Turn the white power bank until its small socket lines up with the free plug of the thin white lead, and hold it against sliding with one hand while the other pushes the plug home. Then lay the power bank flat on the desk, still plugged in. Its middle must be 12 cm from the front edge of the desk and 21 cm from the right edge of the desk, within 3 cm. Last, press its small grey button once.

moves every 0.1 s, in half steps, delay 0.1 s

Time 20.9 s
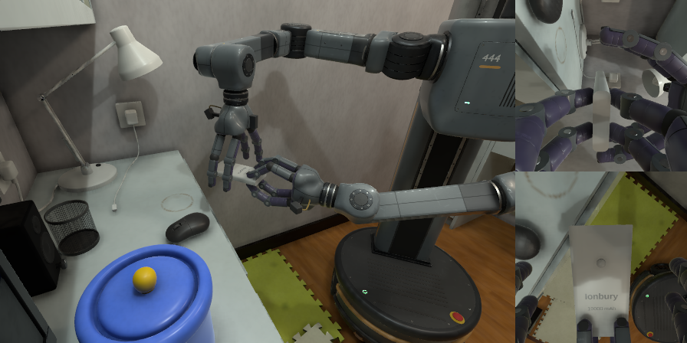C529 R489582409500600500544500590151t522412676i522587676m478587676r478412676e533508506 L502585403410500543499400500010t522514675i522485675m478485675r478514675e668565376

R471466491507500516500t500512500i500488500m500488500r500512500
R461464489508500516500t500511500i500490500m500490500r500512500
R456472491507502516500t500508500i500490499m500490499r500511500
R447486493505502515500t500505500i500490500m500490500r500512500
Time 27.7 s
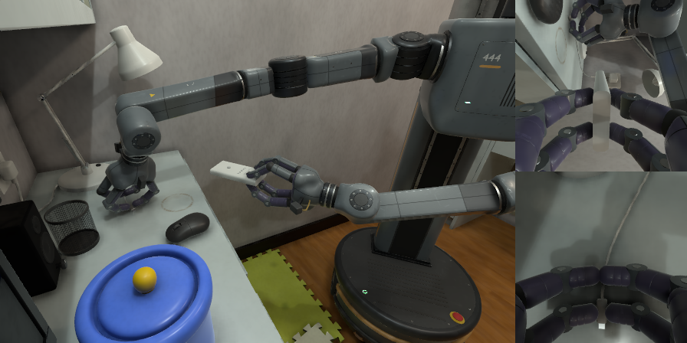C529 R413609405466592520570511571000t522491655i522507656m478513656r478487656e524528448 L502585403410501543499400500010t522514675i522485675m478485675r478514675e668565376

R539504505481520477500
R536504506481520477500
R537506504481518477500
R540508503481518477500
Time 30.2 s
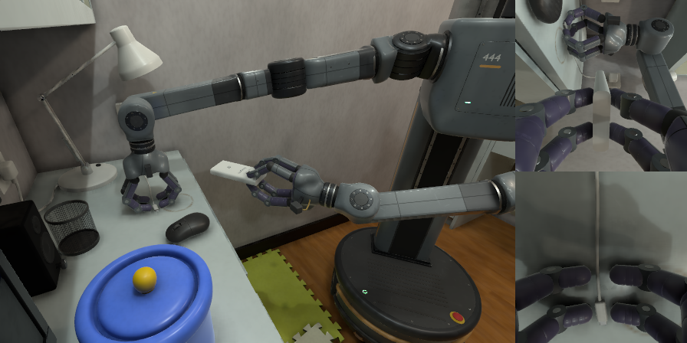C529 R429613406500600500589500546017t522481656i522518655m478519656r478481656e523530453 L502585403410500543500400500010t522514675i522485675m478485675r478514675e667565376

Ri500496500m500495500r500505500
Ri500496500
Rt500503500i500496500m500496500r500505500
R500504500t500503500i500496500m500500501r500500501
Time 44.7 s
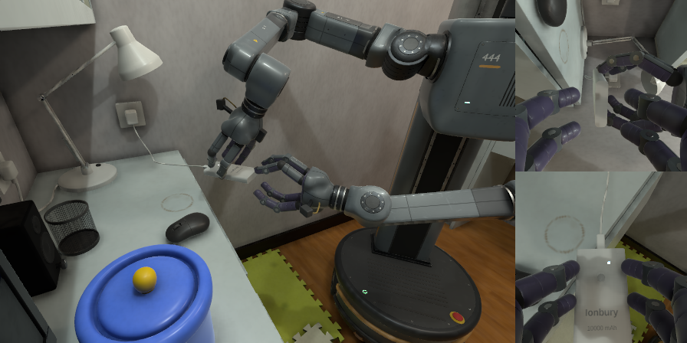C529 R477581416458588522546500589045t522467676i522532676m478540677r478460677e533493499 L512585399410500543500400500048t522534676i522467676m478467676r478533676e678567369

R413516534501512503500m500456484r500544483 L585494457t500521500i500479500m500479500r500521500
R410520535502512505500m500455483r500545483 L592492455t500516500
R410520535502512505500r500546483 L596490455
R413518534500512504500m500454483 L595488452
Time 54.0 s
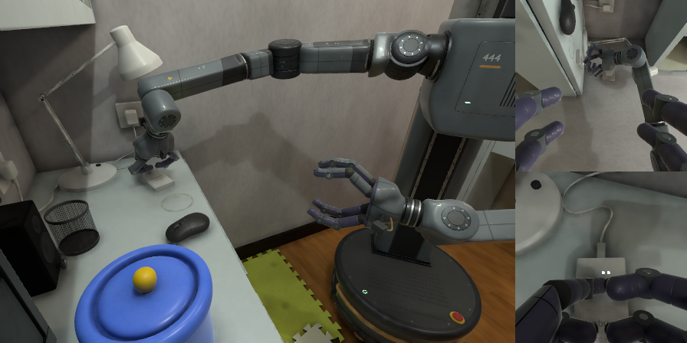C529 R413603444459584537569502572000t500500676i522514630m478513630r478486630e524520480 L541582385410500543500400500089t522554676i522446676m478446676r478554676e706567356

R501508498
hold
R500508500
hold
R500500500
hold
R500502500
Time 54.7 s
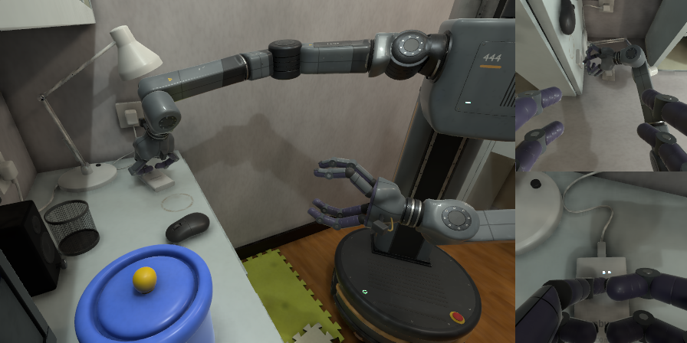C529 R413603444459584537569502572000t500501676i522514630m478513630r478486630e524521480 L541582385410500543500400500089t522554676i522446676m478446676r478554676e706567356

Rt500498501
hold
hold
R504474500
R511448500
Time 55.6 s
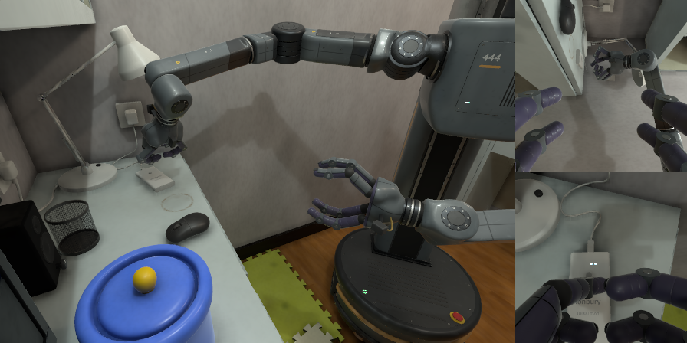C529 R426591444458583537569502573000t500500676i522513630m478513630r478486630e527504490 L541582385410500543500400500089t522554676i522446676m478446676r478554676e706567356

R591478500
R591478500
R591478500
R584480502e527460530
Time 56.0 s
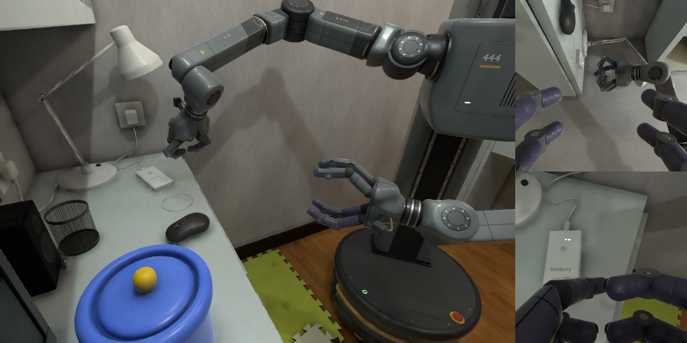C529 R446586444458583536568503573000t500500676i522513630m478513630r478486630e533489498 L541582385410500544500400500089t522554676i522446676m478446676r478554676e706567356

R550486499
R515496500
hold
hold
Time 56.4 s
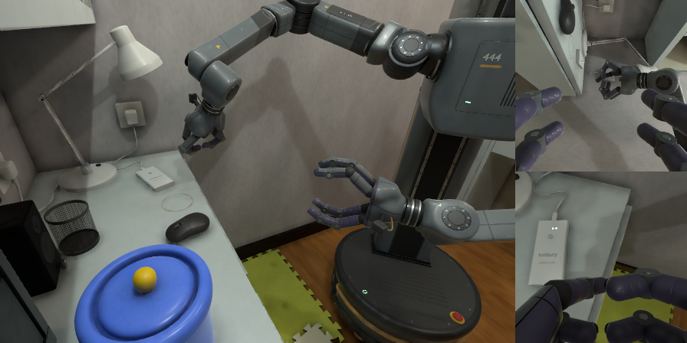C529 R453585444459584537569502573000t500500676i522513630m478513630r478486630e535487500 L541582385410500543500400500089t522554676i522446676m478446676r478554676e706567356

hold
hold
Rt501495502i500501505m500501505r500499505
Rt506476507i500511525m500511525r500489525
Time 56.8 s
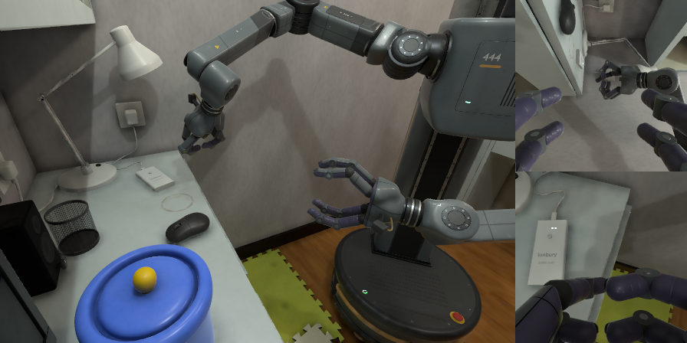C529 R453584444459584537569502572000t500499677i522514631m478513631r478486631e535487500 L541582385410500543500400500089t522554676i522446676m478446676r478554676e706566356

Rt513445508i500539544m500539544r500461544
Rt518427500i500558540m500559540r500442540
Ri500557521m500557521r500444521
Rt509466492r500466504
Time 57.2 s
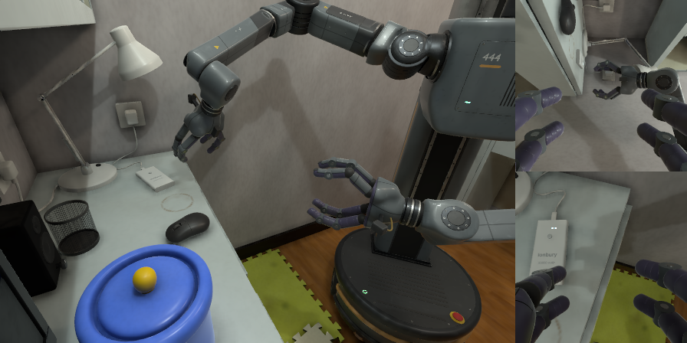C529 R453584444459584537569502572121t518428682i522568678m478568678r478432678e535487500 L541582385410500543500400500089t522554676i522446676m478446676r478554676e706566356

Rt504484494m500515499r500484499
Ri500509498m500509498r500490498
hold
Ri500505499
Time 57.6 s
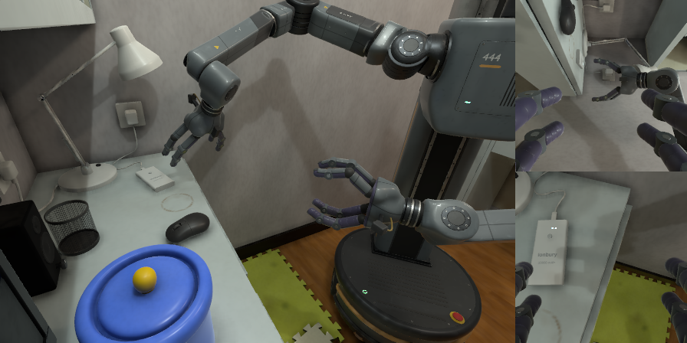C529 R453584444459584537569502572151t522412676i522585676m478586676r478414676e535487500 L541582385410500543500400500089t522554676i522446676m478446676r478554676e706566356

Rm500502500
hold
hold
hold
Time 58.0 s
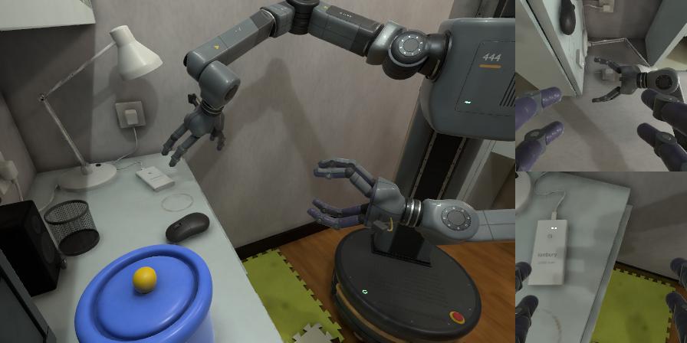C529 R452584444459584537569502572151t522412676i522588676m478588676r478412676e535487500 L541582385410500543500400500089t522554676i522446676m478446676r478554676e706566356

hold
hold
hold
hold
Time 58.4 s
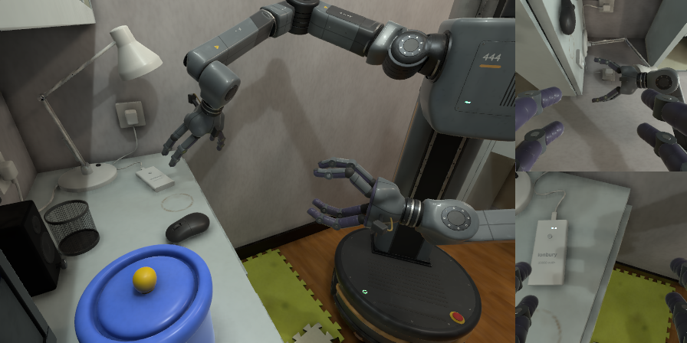C529 R452584444459584537569502572151t522412676i522588676m478588676r478412676e535487500 L541582385410500543500400500089t522554676i522446676m478446676r478554676e706566356

done
